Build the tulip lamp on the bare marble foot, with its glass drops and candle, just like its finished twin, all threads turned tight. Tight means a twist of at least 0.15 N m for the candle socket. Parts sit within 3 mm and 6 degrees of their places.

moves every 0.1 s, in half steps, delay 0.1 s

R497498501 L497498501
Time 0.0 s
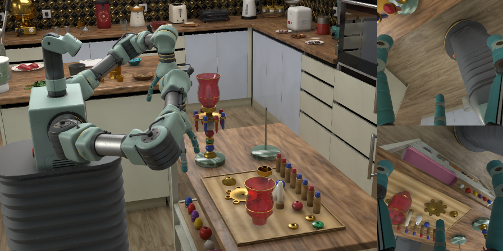C519 R484654611500600500476500597142t500418647i571541647m429541647e472618546 L475637711500600500524500403142t500582647i571459647m429459647e434595766

R497494501 L497494501
R497482501e501486503 L497484501e503486499
R497466501e501470503 L497468501e503470499
R497448501e503452504 L496450500e503454499
R497436501e503442504 L496436500e502442496
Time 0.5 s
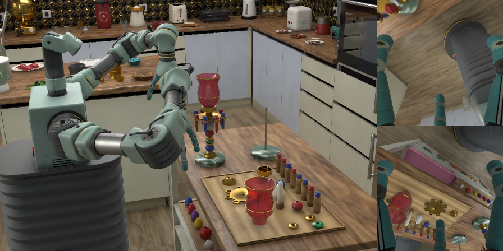C519 R484652611500600500476500597142t500418647i571541647m429541647e472616546 L475635711500600500524500403142t500582647i571459647m429459647e434593766

R497432501e503438504 L496432500e502438496
R497432501e503438504 L497432501e502438496
R496436500e503440504 L497436501e502442496
R497444501e501446503 L497444501e503448499
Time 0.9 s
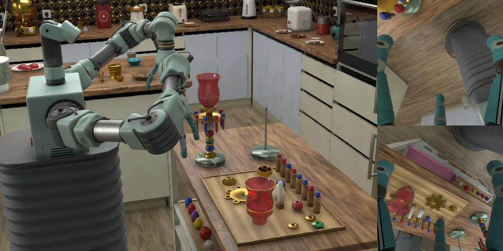C519 R484641611500600500476500597142t500418647i571541647m429541647e472606546 L475624711500600500524500403142t500582647i571459647m429459647e434582766

R497448501e501450503 L497448501e503452499
R497452501e503452504 L497452501e503454499
R497450501e503452504 L497450501e503452499
R495448502e503450504 L497448501e503452499
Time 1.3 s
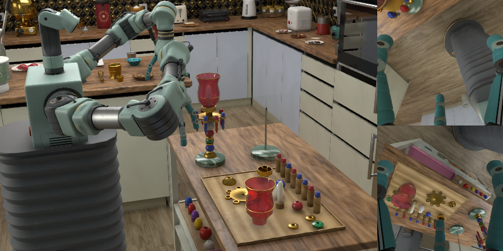C519 R484632611500600500476500597142t500418647i571541647m429541647e472597546 L475615711500600500524500403142t500582647i571459647m429459647e434573766

R496448503e503450504 L497448501e503450499
R495454502e502454501 L497454501e504456500
R497466501e502464501 L497466501e505466503
hold
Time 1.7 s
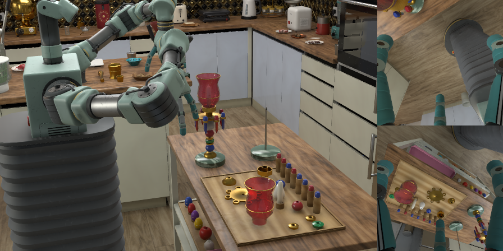C519 R484624611500600500476500597142t500418647i571541647m429541647e472588546 L475607711500600500524500403142t500582647i571459647m429459647e434565766

hold
hold
hold
hold
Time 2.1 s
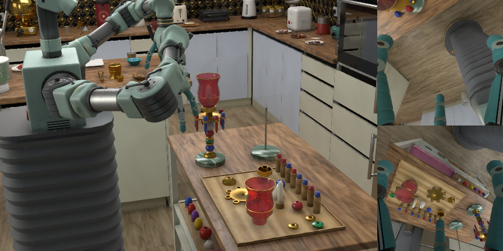C519 R484622611500600500476500597142t500418647i571541647m429541647e472586546 L475605711500600500524500403142t500582647i571459647m429459647e435563766

L496496500
R495498497500498500500
R494510486500494500500
R492528467500488500500
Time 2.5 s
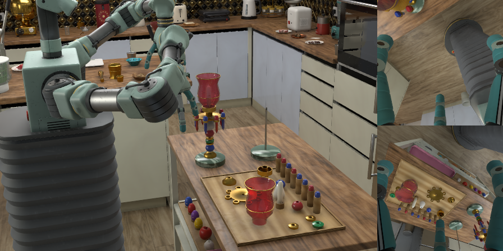C519 R484622611500600500475500597142t500418647i571541647m429541647e472586546 L475605711500600500524500403142t500582647i571459647m429459647e435563766

R489550441500478500500
R483568421500470500500
R480580408500466500500
R479586405501464498500
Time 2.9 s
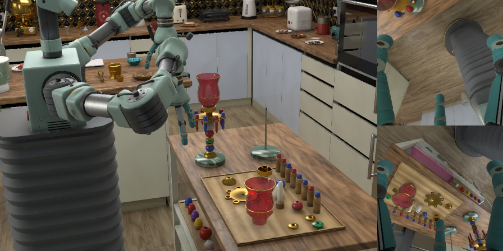C519 R482631601499600500463500593142t500418647i571541647m429541647e466590538 L475605711500600500524500403142t500582647i571459647m429459647e435563766

R479586405499464497500
R479586405498462499500
R479586405498462499500
R481584406500462500500
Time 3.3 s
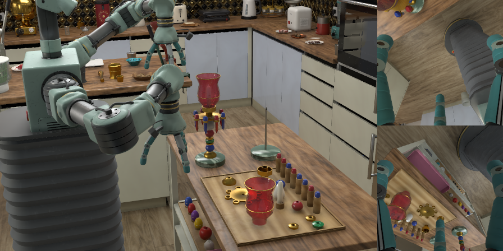C519 R479646585500600500444500583142t500418647i571541647m429541647e449597524 L475605711500600500524500403142t500582647i571459647m429459647e435563766

R480582408500464500500
R482576413498468499500
R485560430498474499500
R490542453499482497500
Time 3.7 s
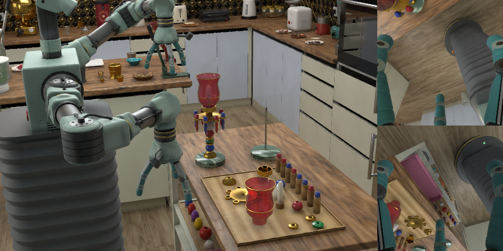C519 R476661569500600500428500569142t500418647i571541647m429541647e432600516 L475605711500600500524500403142t500582647i571459647m429459647e435563766

R493520477
R497506492500496500500
R498498499
hold
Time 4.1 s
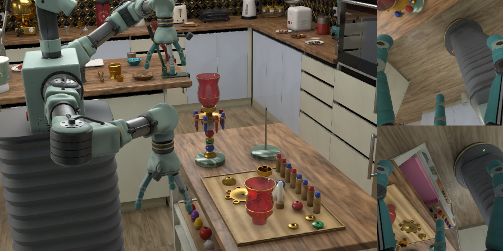C519 R476665564500600500424500565142t500418647i571541647m429541647e426600514 L475605711500600500524500403142t500582647i571459647m429459647e435563766

hold
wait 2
R496494503
R496492505
hold
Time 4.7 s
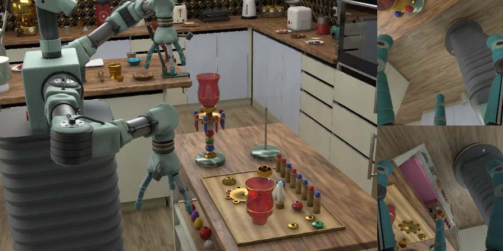C519 R476665564500600500424500565142t500418647i571541647m429541647e427600514 L475605711500600500524500403142t500582647i571459647m429459647e435563766

hold
hold
hold
B501500503
B505501511
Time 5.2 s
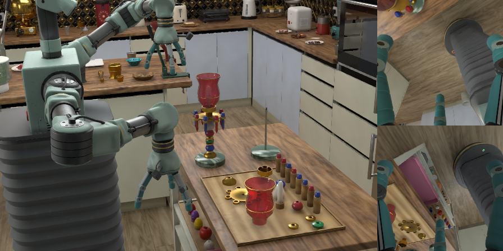C519 R476665565500600500424500565142t500418647i571541647m429541647e427600514 L475605711500600500524500403142t500582647i571459647m429459647e435563766

B512502523
B518503536
R504498506 B524503549
B529504559
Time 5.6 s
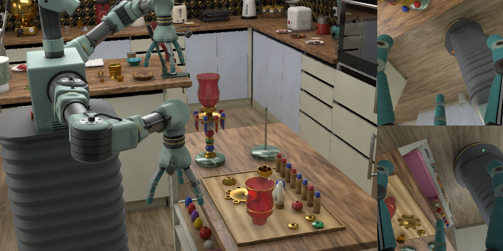C519 R489665576500600500418500558142t500418647i571541647m429541647e446600522 L475605722500600500533500406142t500582647i571459647m429459647e430563774

B534506568
B537507575
B539507581
B540507583
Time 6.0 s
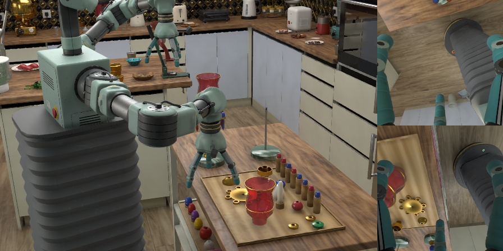C519 R512665602500600500409500542142t500418647i571541647m429541647e473600537 L473605743500600500549500413142t500582647i571459647m429459647e421563784

B541508584
B540508583
B539508580
B536507574
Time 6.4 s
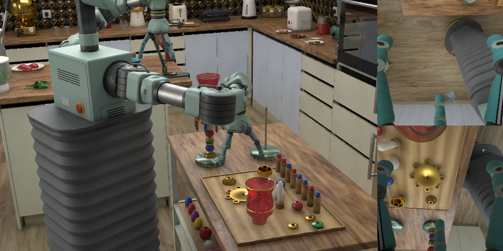C519 R535665642500600500402500520142t500418647i571541647m429541647e512600570 L464605770500600500568500427142t500582647i571459647m429459647e404563798

B532506566
B527504557
R494496495501500498500 B522503546
B517502534
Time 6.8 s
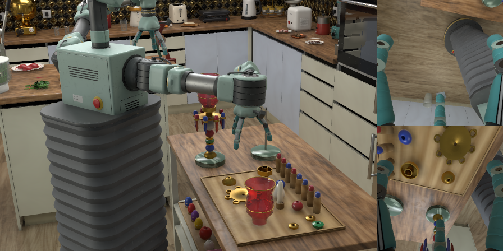C519 R546665678500600500400500501142t500418647i571541647m429541647e540599607 L452605791500600500581500441142t500582647i571459647m429459647e385563807

B511502521
B505501509
hold
hold
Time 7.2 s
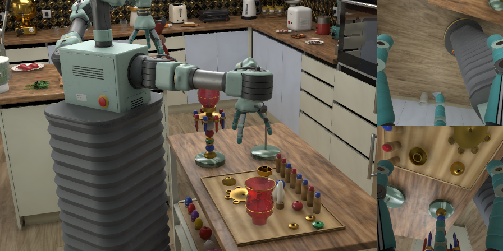C519 R547665686500600500400500497142t500418647i571541647m429541647e544599615 L449605795500600500583500444142t500582647i571459647m429459647e382563808

hold
hold
hold
hold
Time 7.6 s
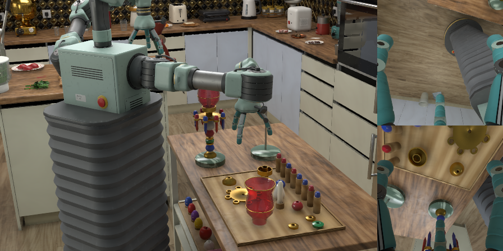C519 R547665685500600500400500497142t500418647i571541647m429541647e544599615 L449605794500600500583500444142t500582647i571459647m429459647e382563808

hold
hold
hold
hold
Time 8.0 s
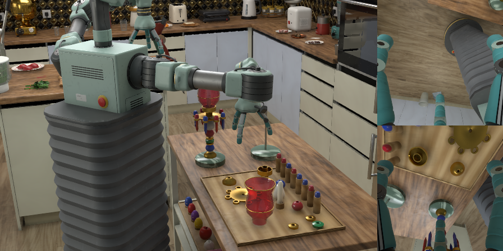C519 R547665685500600500400500497142t500418647i571541647m429541647e545600615 L449605794500600500583500444142t500582647i571459647m429459647e382563808

hold
R489512499t500505500i496498500m504498500
R483524498500498500500t500512500i490494500m510494500
R483524498t500511500i490494500m510494500
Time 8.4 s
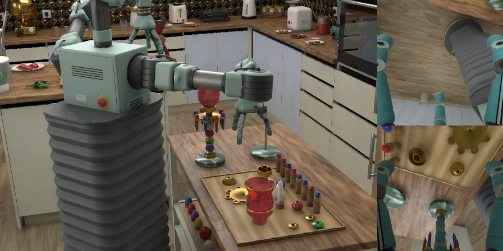C519 R547666685500600500400500497141t500421647i568539647m432539647e545600615 L449605794500600500583500444142t500582647i571459647m429459647e382563808

Rt500509499i491495499m509495499
Rt500506500i491495500m509495500
R496498498t500505500i490494500m510494500
Rt500506500i490494500m510494500
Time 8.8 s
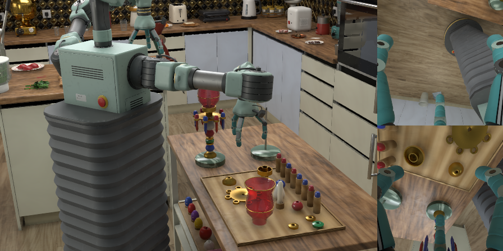C519 R545668685500600500400500496113t500434647i555532647m445532647e545600615 L449605794500600500583500444142t500582647i571459647m429459647e382563808

Rt500507500i490494500m510494500
Rt500508500i490494500m510494500
Rt500508500i490494499m510494499
Rt500508500i490494495m510494495
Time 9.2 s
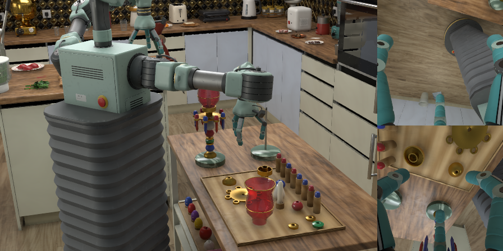C519 R545668685500600500400500497085t500444647i541524647m459524647e545600615 L449605794500600500583500444142t500582647i571459647m429459647e382563808

Rt500508500i490494491m510494491
Rt500509500i495497494m505497494
Rt500511495i496498494m504498494
Rt500512491
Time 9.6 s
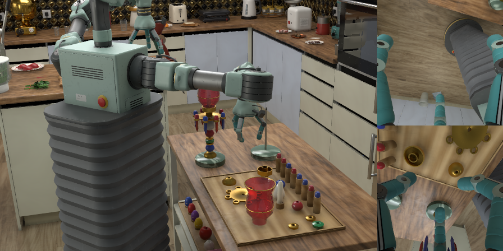C519 R545668685500600500400500497065t500453647i532518639m468518639e545600615 L449605794500600500583500444142t500582647i571459647m429459647e382563808

R494502499t500509494i496498497m504498497
R479530498500498500500t500509500i488493495m512493495
R461562497500496500500t500501500i501500500m499500500
R446590496500494500500t500502497i499500500m501500500
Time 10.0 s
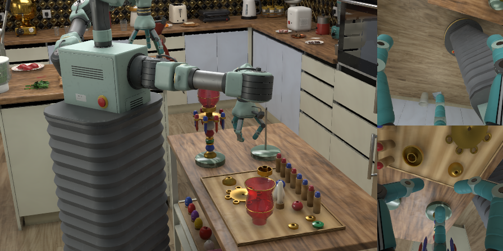C519 R544671685500600500400500496044t500466641i525514634m475514634e545600615 L449605794500600500583500444142t500582647i571459647m429459647e382563808

R440602495500492500500t500499495i506504502m494504502
R440606495500492500500
R444608495500492500500
R455602496500494500500
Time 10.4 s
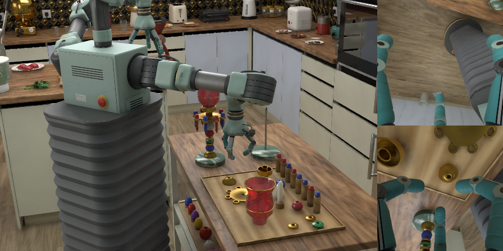C519 R535689684500600500400500492052t500466636i529517636m471517636e547603619 L449605794500600500583500444142t500582647i571459647m429459647e382563808

R469594496500494500500
R481572498
R490550497
R496526498
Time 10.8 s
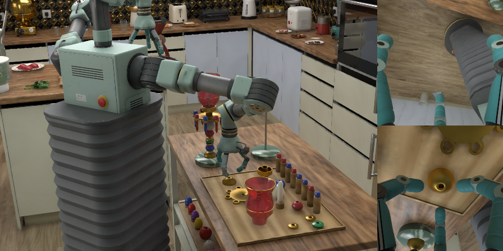C519 R530704684500600500401500489054t500465636i530518636m470518636e550610626 L449605794500600500583500444142t500582647i571459647m429459647e382563808

hold
hold
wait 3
R499496502
hold
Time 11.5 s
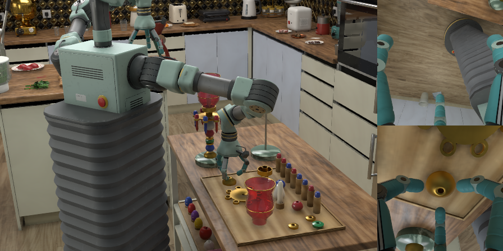C519 R530707684500600500401500489054t500465636i530518636m470518636e550612627 L449605794500600500583500444142t500582647i571459647m429459647e382563808

R498498504
R497498501
hold
hold
R496508498
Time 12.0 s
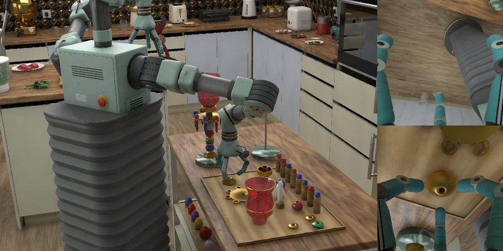C519 R530707684500600500401500489054t500465636i530518636m470518636e550612627 L449605794500600500583500444142t500582647i571459647m429459647e382563808

R495522497
R495536497
R496540498
R496534498e507514523
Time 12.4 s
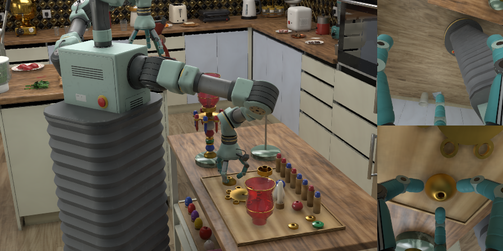C519 R530711684500600500401500489054t500465636i530518636m470518636e550613628 L449605794500600500583500444142t500582647i571459647m429459647e382563808

R498526499e506510516
hold
hold
hold
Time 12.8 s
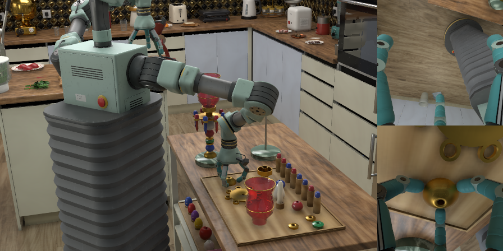C519 R530714684500600500401500489054t500465635i530518635m470518635e551615630 L449605794500600500583500444142t500582647i571459647m429459647e382563808

Ri500500501
Rt500500501
Rt500504498i495497498m504497498
Rt500505498m505497498
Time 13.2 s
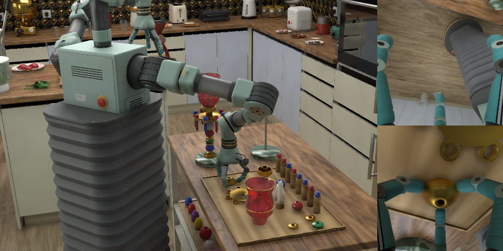C519 R530714684500600500401500489053t500466635i530518635m470518635e551615631 L449605794500600500583500444142t500582647i571459647m429459647e382563808

R498508499t500505498
Rt500502500i499500500m500499500
Rt500502500i493496498m506496498
Rt500508498i487492494m513492494
Rt500512496i482490491m518489491
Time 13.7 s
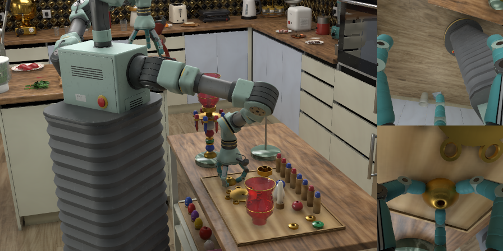C519 R530715684500600500401500489048t500468633i528516633m472516633e551615631 L449605794500600500583500444142t500582647i571459647m429459647e382563808

Rm516491492
hold
Ri484491492
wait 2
R496494498
R496482498
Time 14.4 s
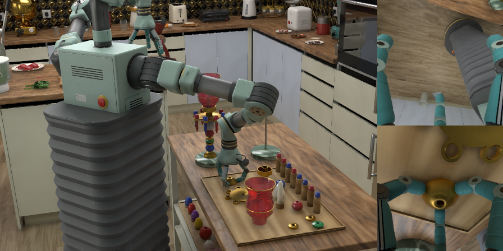C519 R530715684501600500401501489046t500469633i527515633m473515632e551615631 L449605794500600500583500444142t500582647i571459647m429459647e382563808

R496462498
R497440501500496500500
R505416513500488500500
R515400525500480500500
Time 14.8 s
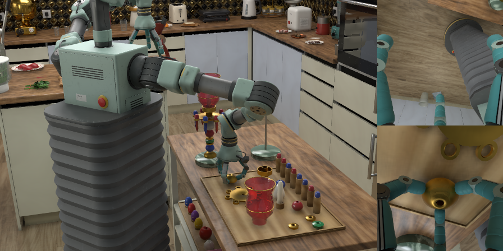C519 R530710684500600500401500488046t500469634i527515633m473515633e551613629 L449605794500600500583500444142t500582647i571459647m429459647e382563808

R526392546500472500500
R538392559500468500500
R546396571500466500500
R551400578500466500500
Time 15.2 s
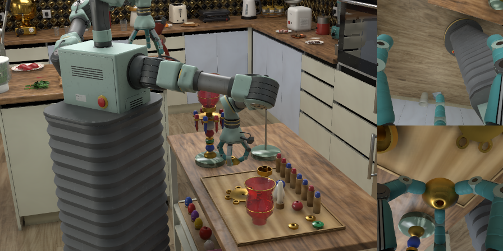C519 R534694690500600500403500475046t500469634i527515633m473515633e551608627 L449605794500600500583500444142t500582647i571459647m429459647e382563808

R551404583500466500500
R553408583500466500500e524480565
R554410586500466500500t500512495i485490493e524474574
R556414587500468500500e522472578
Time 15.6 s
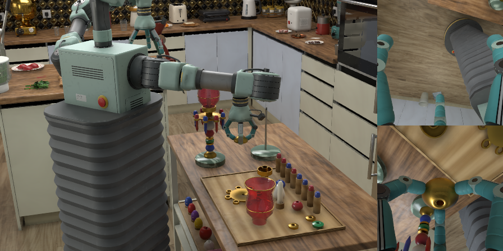C519 R543677704500600500410500456046t500469634i527515633m473515633e554605635 L449605794500600500583500444142t500582647i571459647m429459647e382563808

R557416590501468498500e521470586
R558418591501468498500
R557420592501466498500
R559422593500466500500
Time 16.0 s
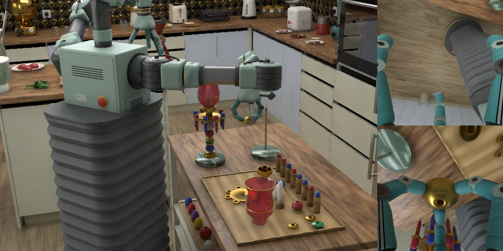C519 R555662721500600500422500438045t500469634i528515633m474515632e558599652 L449605794500600500583500444142t500582647i571459647m429459647e382563808

R560426596500466500500
R562430597501466498500
R561440594501468498500
R557450590501470498500
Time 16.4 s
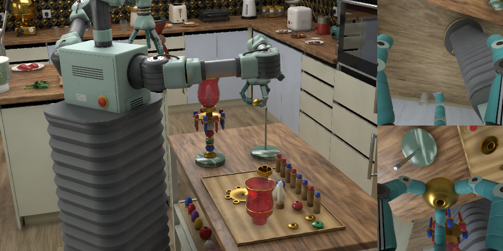C519 R564651735499600500434499425045t500469634i528515633m474515632e558594665 L449605794500600500583500444142t500582647i571459647m429459647e382563808

R547470574501476498500
R532490553501482498500t500512494i484491492m515492493
R517510528501488498500
R506524510
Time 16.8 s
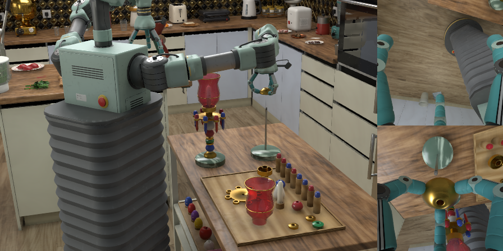C519 R573646749499600500446500416045t500469634i528515633m474515632e557589680 L449605794500600500583500444142t500582647i571459647m429459647e382563808

R500522500
hold
hold
hold
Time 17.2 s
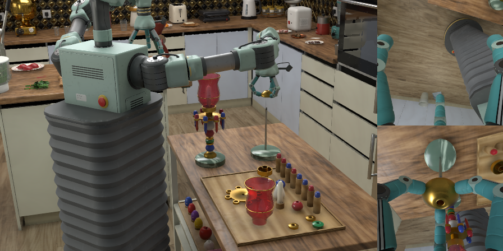C519 R574649750500600500448500414045t500469634i527515633m474515633e556591681 L449605794500600500583500444142t500582647i571459647m429459647e382563808

hold
hold
R495496497
hold
R495496497
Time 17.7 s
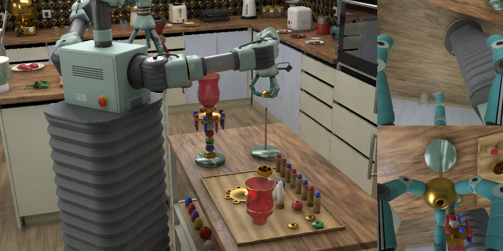C519 R574649750500600500448500414045t500469634i527515633m474515633e556591681 L449605794500600500583500444142t500582647i571459647m429459647e382563808

hold
hold
R496512500
R494528499501500498500t500513493m514492494
R492546498
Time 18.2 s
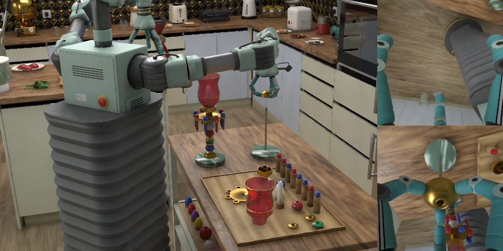C519 R574650750500600500448500414045t500469634i527515633m474515633e557591681 L449605794500600500583500444142t500582647i571459647m429459647e382563808

R493550497502500496500
R495546497
R496538498
R496530498
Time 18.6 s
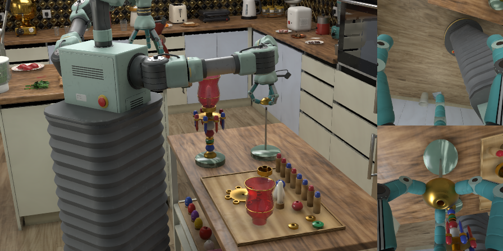C519 R573658750501600501448501414046t500470633i527515633m473515633e557596680 L449605794500600500583500444142t500582647i571459647m429459647e382563808

R496528498
R496530498
R496534498
R496524498
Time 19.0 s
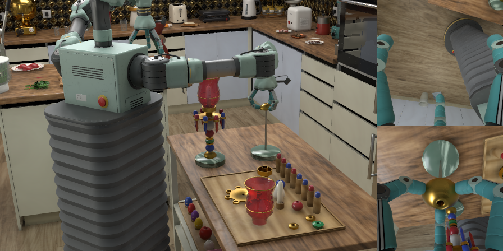C519 R574664750502600501448502414046t500470633i527515633m473515633e557599680 L449605794500600500583500444142t500582647i571459647m429459647e382563808

hold
hold
hold
R496500500507500503500t500511494i487491494m513493494
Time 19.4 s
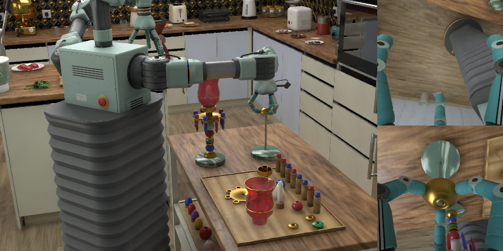C519 R574667750502600501448502414046t500470634i527515633m474515633e557601680 L449605794500600500583500444142t500582647i571459647m429459647e382563808

R496506500514500507500t500509496i490493496m510494497
R496516500524500514500t500507496i492494497m508496497
R496524498532500518500t500506497i492495497m506496498
R496530500537500520500i492495497
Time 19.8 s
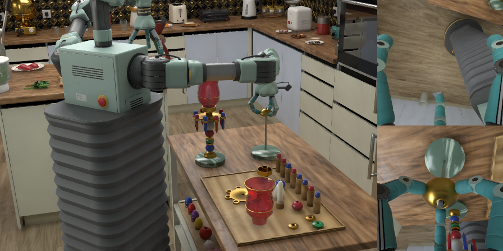C519 R573669750497599510448507415046t500469633i528515633m474516634e558603677 L449605794500600500583500444142t500582647i571459647m429459647e382563808

R496534500539500521500t500505498i493496498m505496498
R495536502541500522500m505497498
R494534504542500523500t500505498i494496499m504498498
R494532504539500521500
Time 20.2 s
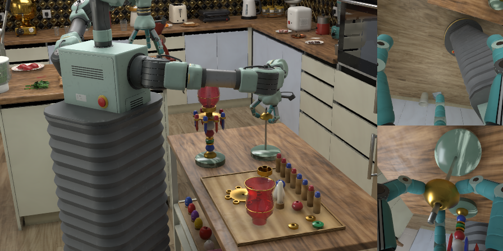C519 R573675751485594531447519418045t500470633i527515633m474515633e558610668 L449605794500600500583500444142t500582647i571459647m429459647e382563808

R498530499533500518500t500507496i493496498m506496498
R497540496523500511500t500504498i496498499m504497500
R497556496t500502500i498500500m502499500
R498576495505502503500t500501500i500501500
